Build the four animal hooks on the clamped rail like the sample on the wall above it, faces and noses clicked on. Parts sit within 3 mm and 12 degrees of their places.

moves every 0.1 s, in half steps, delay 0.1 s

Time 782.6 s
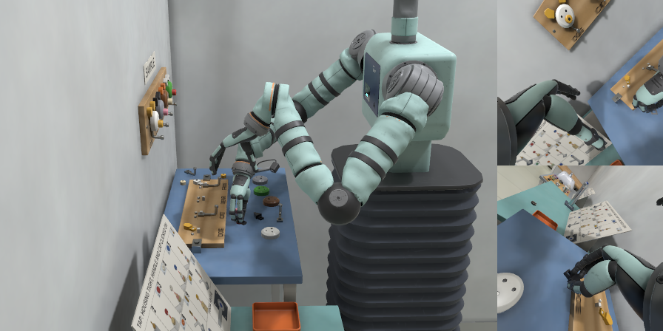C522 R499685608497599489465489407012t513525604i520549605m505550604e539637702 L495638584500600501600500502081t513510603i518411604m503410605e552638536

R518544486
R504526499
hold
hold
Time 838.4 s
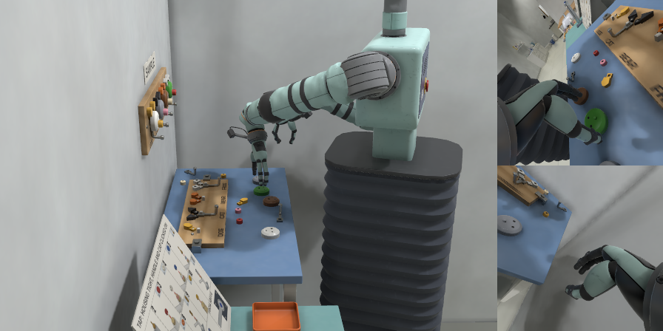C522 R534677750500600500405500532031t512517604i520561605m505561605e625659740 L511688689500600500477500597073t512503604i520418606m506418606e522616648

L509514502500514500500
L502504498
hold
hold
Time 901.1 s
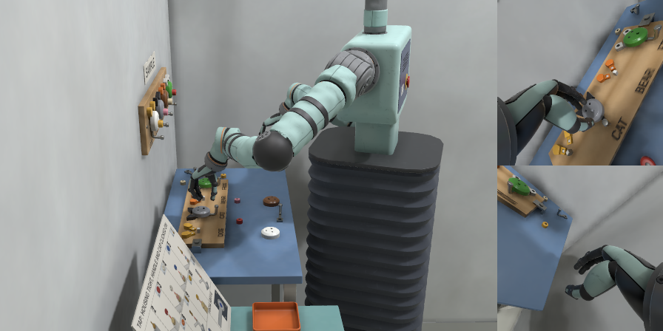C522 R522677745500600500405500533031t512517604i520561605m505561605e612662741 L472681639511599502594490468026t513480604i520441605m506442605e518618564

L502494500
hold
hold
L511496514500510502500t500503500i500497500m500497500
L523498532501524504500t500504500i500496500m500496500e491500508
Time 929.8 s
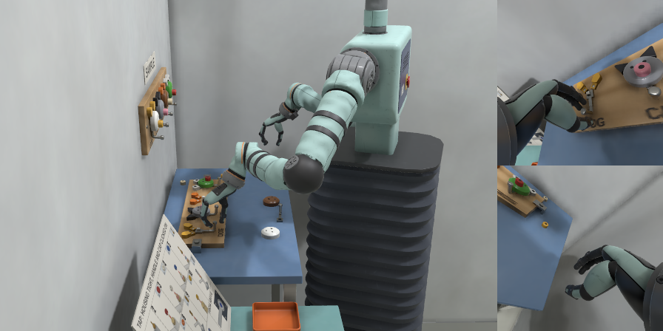C522 R522677745500600500405500533031t512517604i520561605m505561605e612662741 L480688615502600502588497548024t512478605i520441605m506443606e535631560

L527468503500518500500t500517500i500484500m500484500e501468475
L547464503498532500500t500518500i500484500m500482500
L566472505498544500500t500514500i500489500
L579484507500552500500i500495500
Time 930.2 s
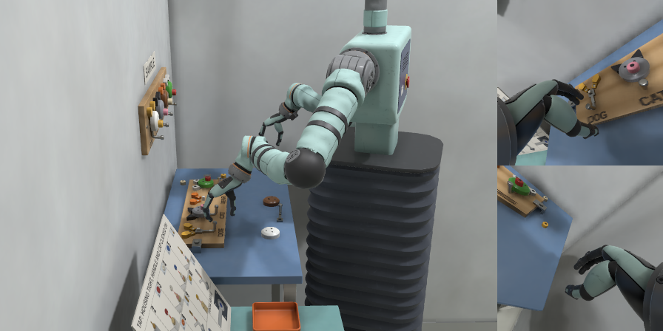C522 R522677745500600500405500533031t512517604i520561605m505561605e612662741 L485683615502600501594498535059t512496605i520423606m506425606e536625555

L583492506500556502500
L583498506500558502500
L583504506500558500500
L581512506500554500500e516450478
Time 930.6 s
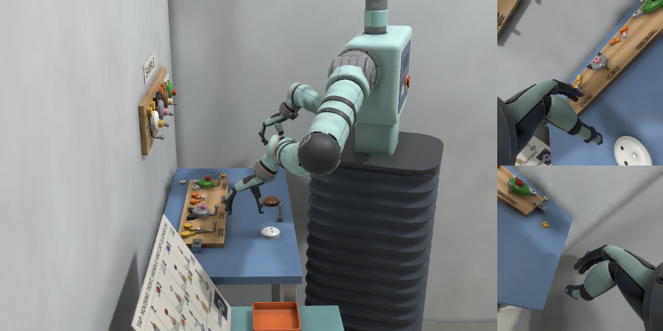C522 R522677745500600500405500533031t512517604i520561605m505561605e612662741 L502681617500600500600500494073t512504605i520418606m506418605e542612546

L566528505500544500500
L550540504500534500500
L527538503502520500500
L511526502
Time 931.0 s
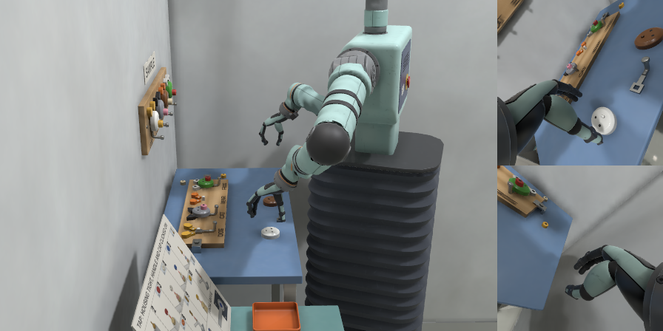C522 R522677745500600500405500533031t512517604i520561605m505561605e612662741 L517687618500600499592500461073t512504605i520418606m506418605e546607544

L502512502
hold
hold
hold
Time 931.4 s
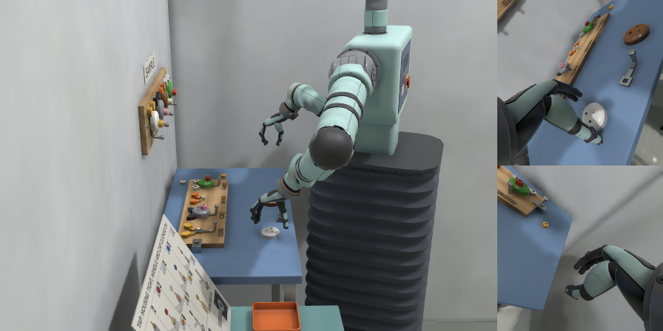C522 R522677745500600500405500533031t512517604i520561605m505561605e612662741 L518691618500600501591500459073t512504605i520418606m506418605e547609544

hold
L500498500
L498498500
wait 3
L500514502t500496500i500505500m500505500
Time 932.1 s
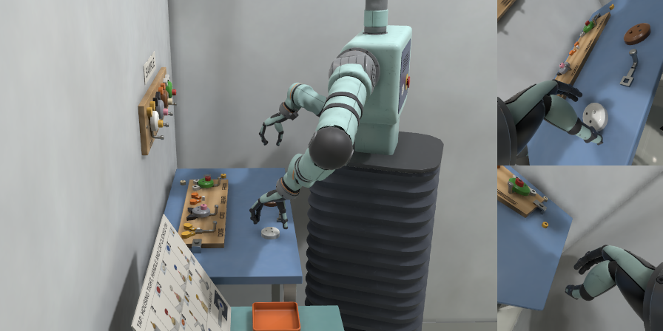C522 R522677745500600500405500533031t512517604i520561605m505561605e612662741 L518691618500600501591500459073t512504605i520418606m506418605e547609544

L500532502t500491500i500510500m500511500
L502530502t500490500i500511500m500512500
L502522502t500492500i500511500m500511500
L500512502t500492500i500504500m500505500
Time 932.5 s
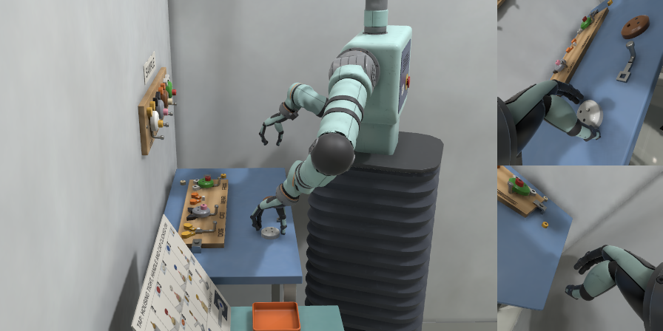C522 R522677745500600500405500533031t512517604i520561605m505561605e612662741 L517696618500600501591500459056t512496605i520427606m506428605e548614545

L500504502t500493500i500504500m500504500
Lm500504499
Lt501483498i499508499m500509498
L500500500t502475496i499512498m499513497
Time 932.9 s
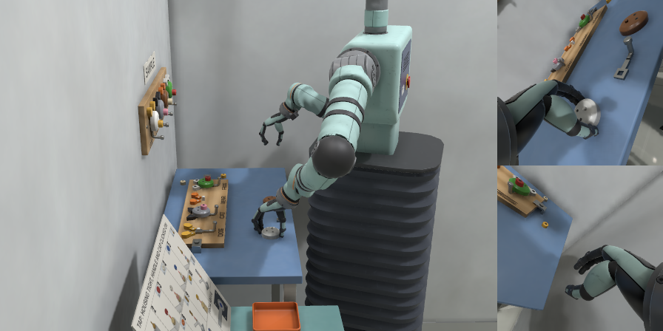C522 R522677745500600500405500533031t512517604i520561605m505561605e612662741 L518698618500600500591500459047t512492605i520433606m506433605e549615545

Lt503475496
Lt503472494i499514497m500515496
L500500502498500500500m500515496
Lt502472494
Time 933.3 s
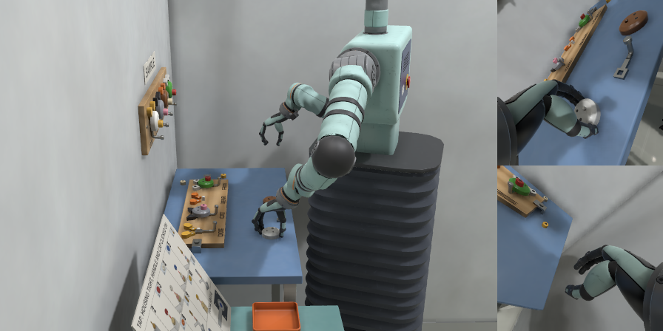C522 R522677745500600500405500533031t512517604i520561605m505561605e612662741 L518698618500600500591500459045t513492605i520434605m505434605e549615545

Lt502474495i499513498m500514497
L500496500t501478497i499510499m500511498
L500486500t501480497i499509499m500510498
L496468501500502500500t501483498i499508499m500509498
L488440502500508500500t501485498i499507499m500509498
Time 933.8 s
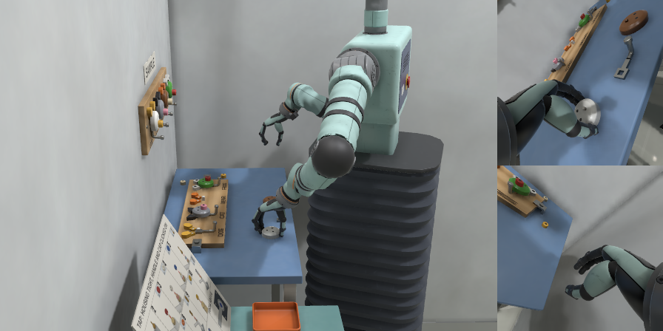C522 R522677745500600500405500533031t512517604i520561605m505561605e612662741 L518697618500600500591500459045t513492605i520434605m505434605e549614545

L476422501500516500500t501486499m500508498
L455436499500530500500
L438460498500540500500t500484498
L444476497500534500500t501480498i499508499m500509498
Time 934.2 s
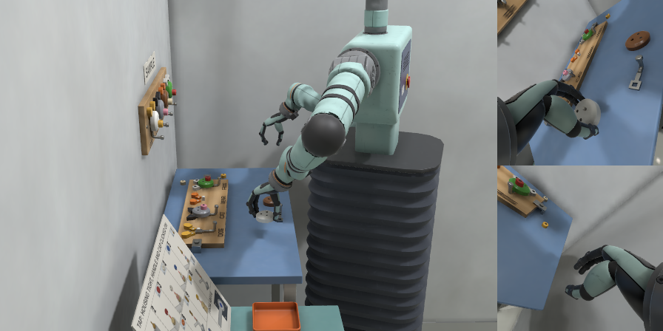C522 R522677745500600500405500533031t512517604i520561605m505561605e612662741 L510683617500600499583500444046t513493605i520435605m505434605e539596544

L463486497502522500500t501477497i499510499m500511498
L484492499502510500500t501478497m500511497
Lt501480497
L502496502t501481498i499509499m500510498
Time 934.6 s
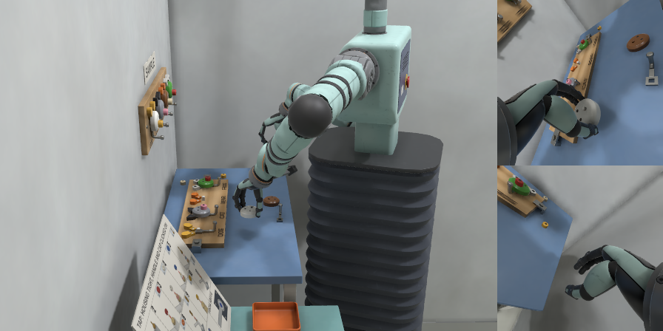C522 R522677745500600500405500533031t512517604i520561605m505561605e612662741 L503681617500600500574500432045t513492605i520434605m506434606e536592545

Lt501482498i499508499
Lt501483498m500509498
hold
Lt501485499i499507499
Lm499508498e519518494
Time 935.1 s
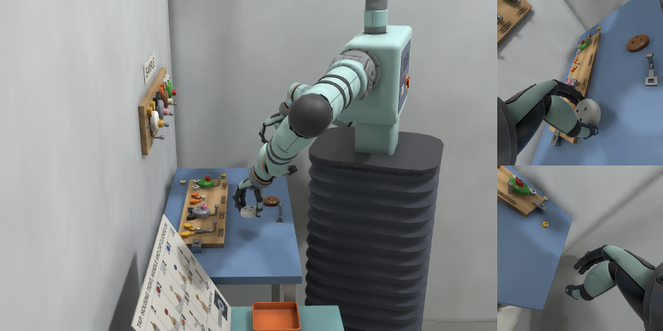C522 R522677745500600500405500533031t512517604i520561605m505561605e612662741 L503681617500600500574500432045t513492605i520434606m506434606e536592545

Le539538490
L502498502t501480498i499509499m500510498e548544486
Lt501478497i499510498m500511497e551546488
Le556554493
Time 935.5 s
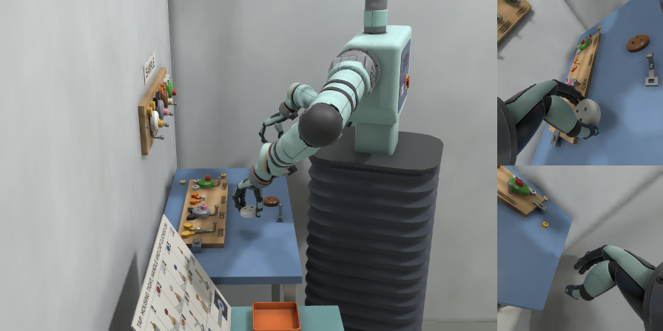C522 R522677745500600500405500533031t512517604i520561605m505561605e612662741 L503681617500600500574500432045t513493605i520435605m505434605e543598543

Le565566499
Le571574506
Le575580516
Le577590529
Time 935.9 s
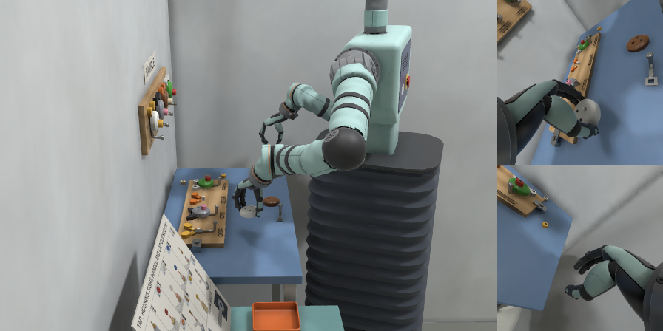C522 R522677745500600500405500533031t512517604i520561605m505561605e612662741 L503681617500600501574500433045t513492605i520435605m505435605e556611542

Le580596545
Le578600562
L500496502498500500500e571598578
Le562596596
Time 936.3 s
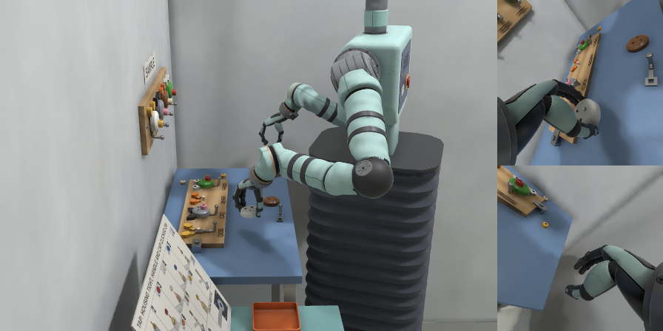C522 R522677745500600500405500533031t512517604i520561605m505561605e612662741 L503681617500600501574500433045t513492605i520435605m505435605e573631552

Le553590610
Le541582624
Le526568629
Le512540587
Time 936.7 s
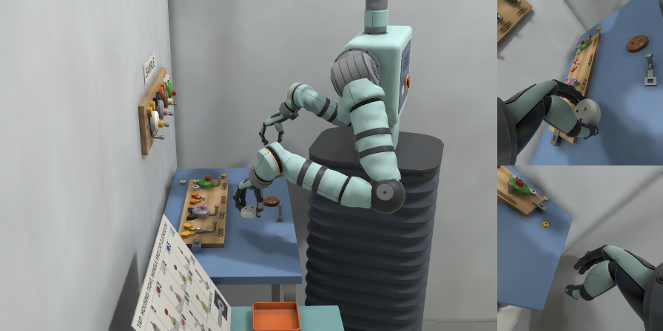C522 R522677745500600500405500533031t512517604i520561605m505561605e612662741 L503681617500600501574500432045t513492605i520435605m505435605e585651575

hold
hold
hold
hold
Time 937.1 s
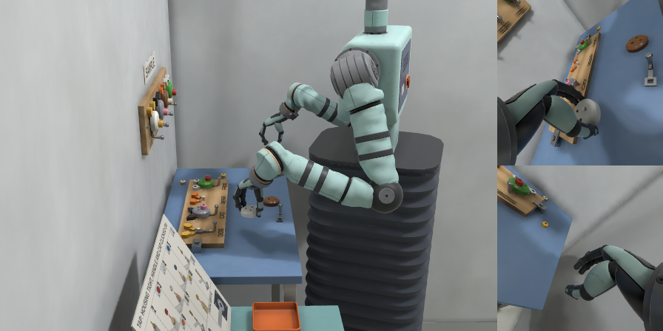C522 R522677745500600500405500533031t512517604i520561605m505561605e612662741 L503681617500600500574500432045t513492605i520435605m505435605e587656586

L486496501500508500500
L469498500500520500500
L444500497500536500500e417496462
L422498495500550500500e383490458
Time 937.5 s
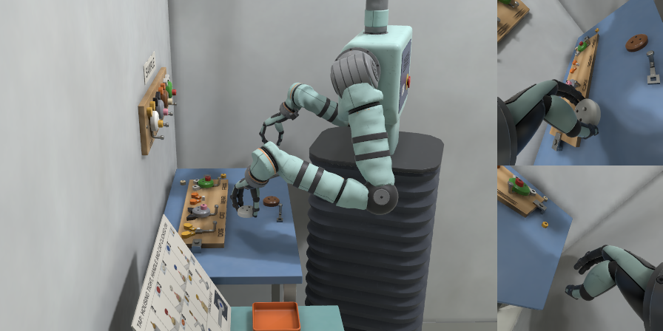C522 R522677745500600500405500533031t512517604i520561605m505561605e612662741 L499681617500600500566500425045t513492605i520435605m505435605e576655581

L407498494500558500500e364482464
L401500495500560500500e361474479
L407506496500558500500e369470498
L420514496498552502500e389472514
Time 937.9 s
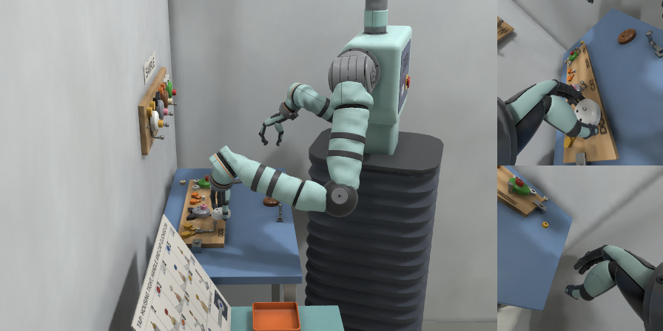C522 R522677745500600500405500533031t512517604i520561605m505561605e612662741 L481682616501600500533500405045t513492605i520435605m505435605e554652576

L447520499498534502500e429484521
L475522499500516502500e467496519
L496512499500506502500
hold
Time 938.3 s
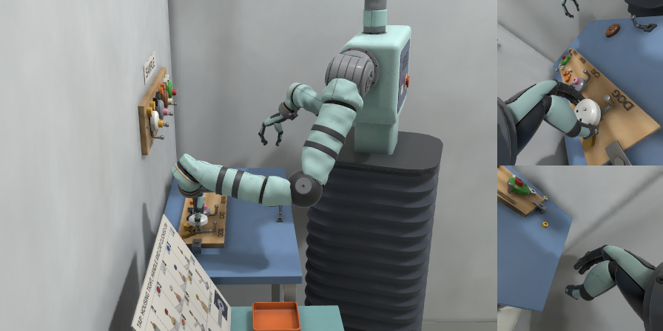C522 R522677745500600500405500533031t512517604i520561605m505561605e612662741 L468687615500600500505500400045t513492605i520435605m505435605e537648579

L502498502
hold
L502498502
L502508502
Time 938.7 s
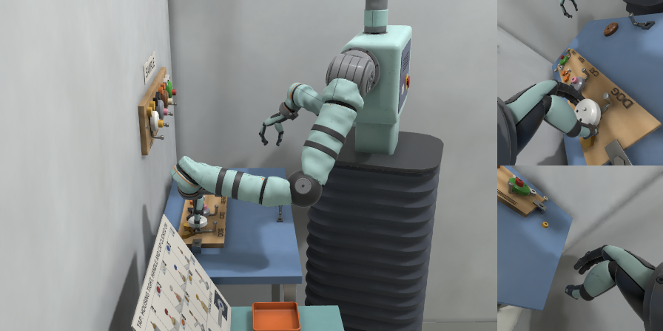C522 R522677745500600500405500533031t512517604i520561605m505561605e612662741 L467687615500600500505500400045t513492605i520435605m505435605e537648580

L502518502
L502516502
L502512502
L502510500
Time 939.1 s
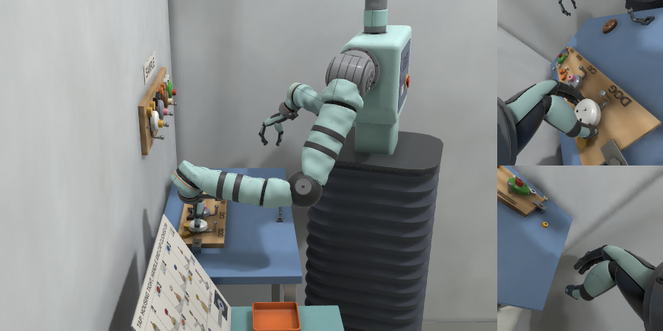C522 R522677745500600500405500533031t512517604i520561605m505561605e612662741 L468691615500600500505500400045t513492605i520435605m505435605e537649581

L502508500
Lt501477497i498510499
hold
hold
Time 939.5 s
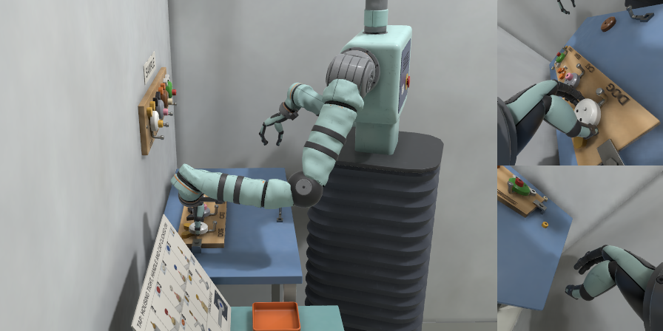C522 R522677745500600500405500533031t512517604i520561605m505561605e612662741 L468692615500600500505500400045t513493605i520435605m505435605e537650581

L500500502t502466492i498516497m500516495
L500504502t503458487i498520495m500520493
L500510500t503457486
L502516500t503456486i498521495m499521493
L502524500t503457486
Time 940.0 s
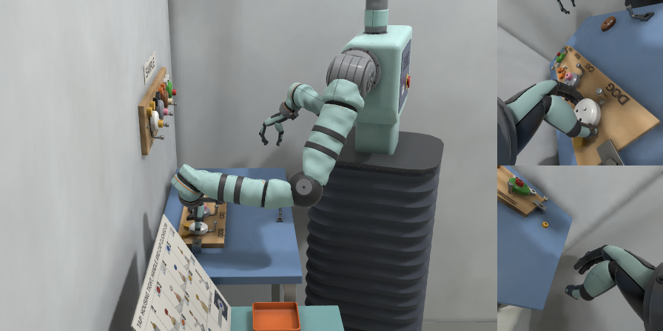C522 R522677745500600500405500533031t512517604i520561605m505561605e612662741 L468693615499600500505500400044t513492605i520436605m506436605e537650582

L500530500
hold
L500520500t504457487i498519495m499519494
L500510500
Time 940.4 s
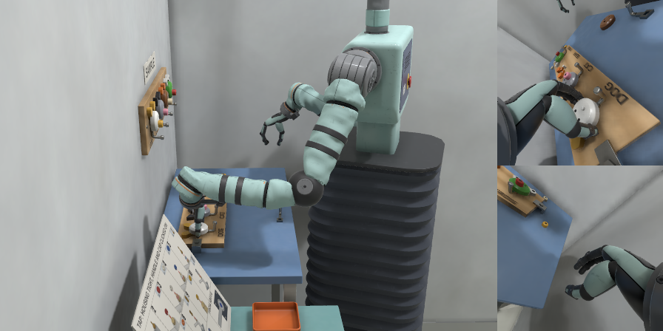C522 R523677745500600500405500533031t512517604i520561605m505561605e612662741 L468694615499600501505501400044t512493604i520437605m506437604e537650582

L500498498t504459488
L500492498
L500486500t503460489i498518496m500518495
Lt503461489m500518494
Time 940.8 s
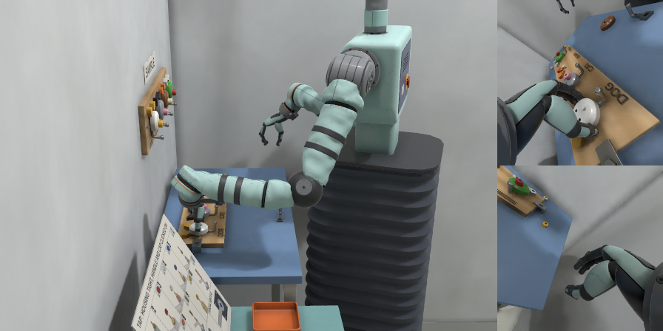C522 R522677745500600500405500533031t512517604i520561605m505561605e612662741 L468693615500600500505500400044t513493604i521436605m505436605e537650581

Lt502463490i497518496
Lt502465491i497517496m499518494
Lt502466492m499517494
Li498516496
L500488502498500500500t502467492
hold
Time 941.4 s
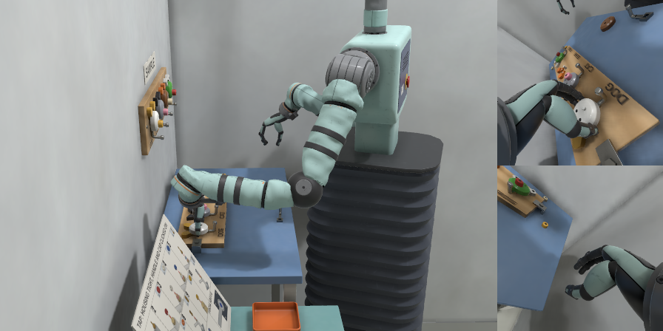C522 R522677745500600500405500533031t512517604i520561605m505561605e612662741 L468693615500600501505501400044t513493605i520436605m505436605e537650581

hold
L500490500t500483498i499508499m500509498
L500490500500498500500t499500500i499500500m500501500
L500492502t500501500i500499500m500499500
L500494500498500500500t500501500i500499500m500499500
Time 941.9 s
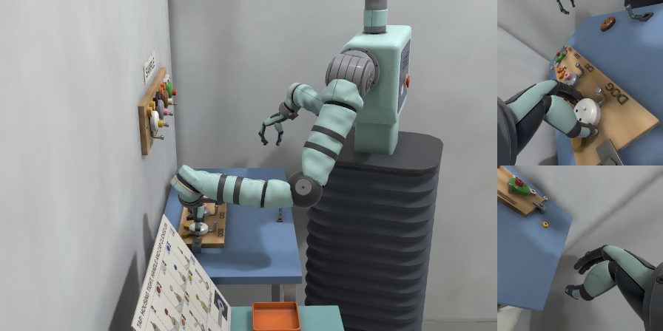C522 R522677745500600500405500533031t512517604i520561605m505561605e612662741 L468693615500600501505501400046t513494605i520435606m505435605e537649581

L502494500t500501500i500498500m500498500
Lt500502500i500498500m500497500
Lt500505500i500492500m500492500
L502494502i500491500m500491500
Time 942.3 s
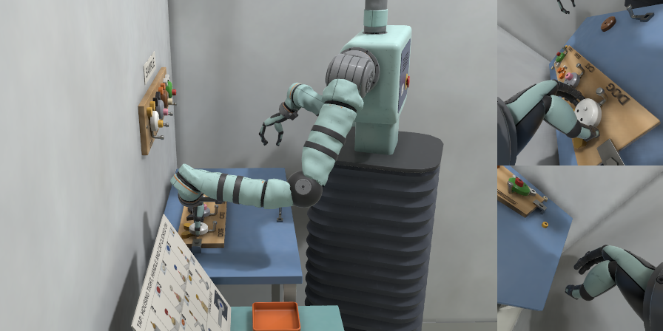C522 R522677745500600500405500533031t512517604i520561605m505561605e612662741 L468692615500600500505500400051t513496605i520432606m505433605e537649581

L502482502t500502500e498500500
L502468500t500499500m501497500e497496495
L502448500e494488483
L502434502t500498500
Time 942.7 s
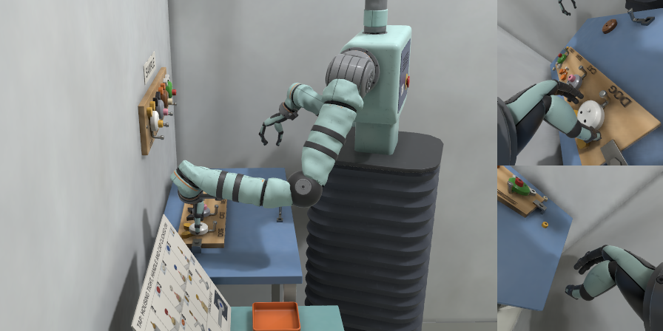C522 R522677745500600500405500533031t512517604i520561605m505561605e612662741 L468689615500600500505500400063t513499605i520424606m505424605e537649580

L502444502
L502462500
L502480500
hold
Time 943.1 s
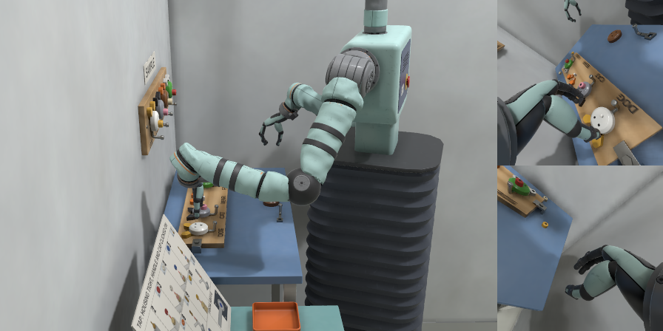C522 R522677745500600500405500533031t512517604i520561605m505561605e612662741 L468678615500600500505500400061t513498605i520424606m506424605e535645576

L502496502
hold
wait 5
L504496501 B499501503
B497505511
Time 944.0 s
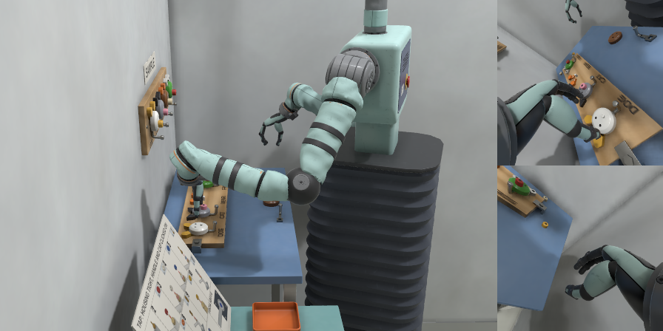C522 R522677745500600500405500533031t512517604i520561605m505561605e612662741 L468677615500600500505500400061t513498605i520424606m506424606e535645575

B495510523
B492515536
B489519547
B486523557
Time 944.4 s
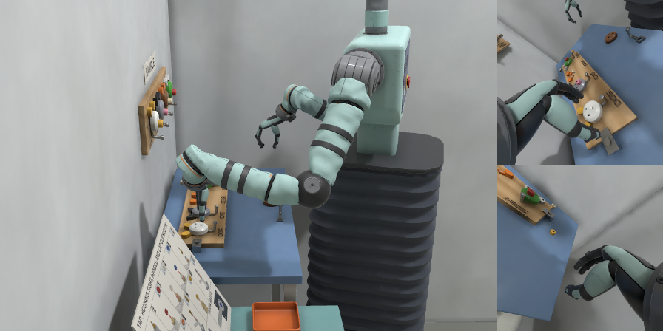C522 R518677737500600499403500526031t512517604i520561605m505561605e608662738 L473677603500600499512499401061t513498605i520424606m506424606e543645567

B484526564
B483528570
B482529574
B481530576
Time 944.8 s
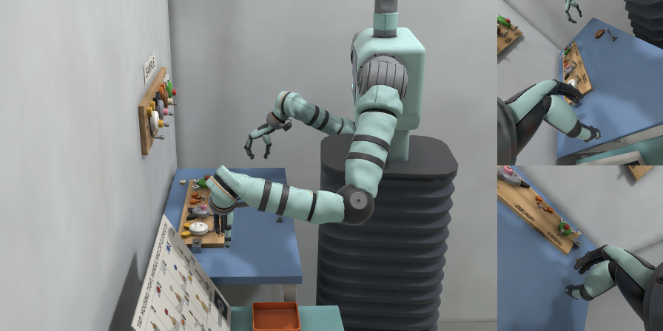C522 R509677704500600500400500504031t512517604i520561605m505561605e595662724 L494677564500600500533500406061t513498605i520424606m506424606e574645542

B482530575
L502496502 B482530573
B483528568
B485525561
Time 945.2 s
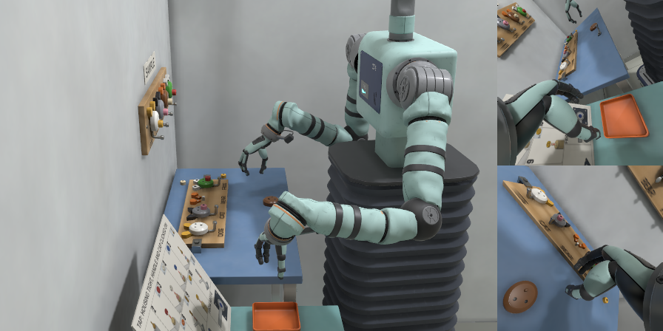C522 R507677669500600500402500482031t512517604i520561605m505561605e586662709 L524678530500600500553500416061t513498605i520424606m506424606e606645527

B488521552
B490517542
B493512530
B496507518
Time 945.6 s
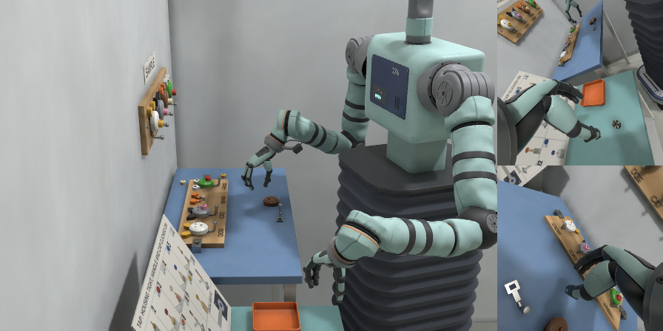C522 R510677649500600500405500469031t512517604i520561605m505561605e583662701 L546677513500600500565500424061t513498605i520424606m506424606e623645522

hold
hold
R491500518500502500500t500499500i500502500m500502500 B500500500
R485500538500504500500
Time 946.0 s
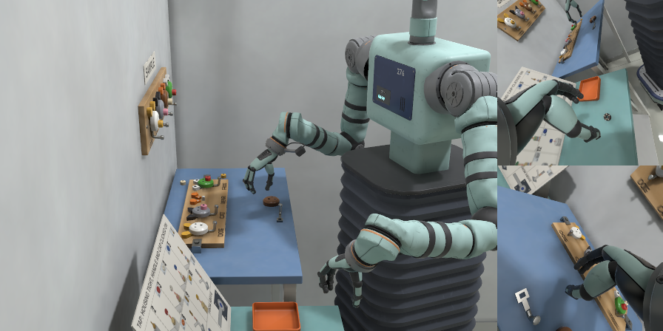C522 R511677644500600500406500465031t512517604i520561605m505561605e583662698 L551677510500600500567500426061t513498605i520424606m506424606e628645521

R477500568500508500500m500501500
R468500594500512500500
R459502612500514500500
R457504619500514500500
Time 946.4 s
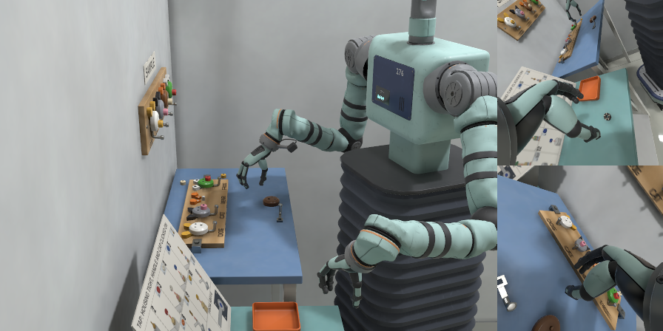C522 R504678661500600500404500472034t512517604i520563605m505563605e582659709 L551677509500600500567500426061t513498605i520424606m506424606e628645521

R455504619500514502500
R454504617500516502500
R456504615500516500500
R458504617502514500500
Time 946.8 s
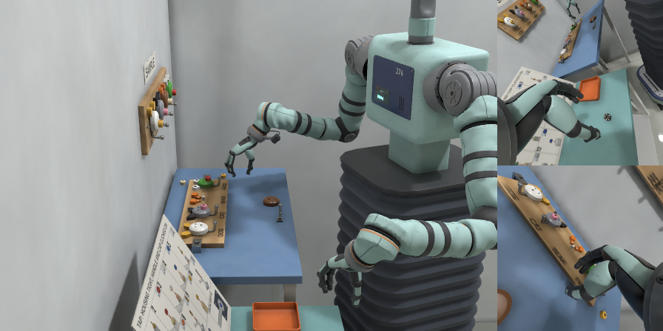C522 R495679684500600499402500482034t512517604i520563605m505563605e582655718 L551677510500600500567500426061t513498605i520424606m506424606e628645521

R458504617502514502500
R458508615502516502500
R460520606500514500500
R465534591500512502500
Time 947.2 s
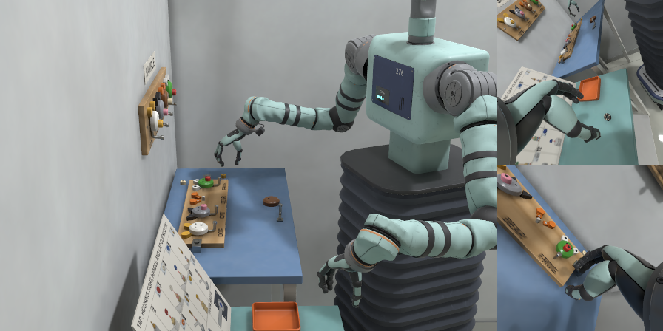C522 R484682712501600500400501494034t512517604i520563605m505563605e577648729 L551677510500600500567500426061t513498605i520424606m506424606e628645521

R479540557502508502500
R494536522
R501520504
hold
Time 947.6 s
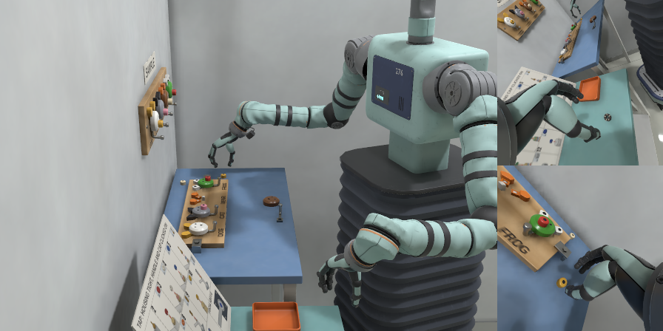C522 R479689723500600500400500498034t512517604i520563605m505563605e575647729 L551677510500600500567500426061t513498605i520424606m506424606e628645521

hold
hold
R502498500
hold
hold
